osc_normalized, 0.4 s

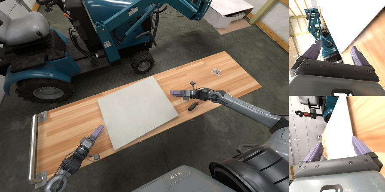R 431 -350 1060, 54 74 -40, 4 -50 -86, 94. L 379 229 1060, 65 -65 -41, -5 50 -87, 94. Base. Camera 215 -23 1733, 38 -16 -91, -38 -93 0

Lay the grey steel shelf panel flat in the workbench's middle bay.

[0.000, -0.001, -0.043, 0.044, 0.002, 0.001, -1.00, -0.001, 0.001, -0.045, -0.046, -0.004, -0.001, -1.00, 0.000, 0.000, 0.000]
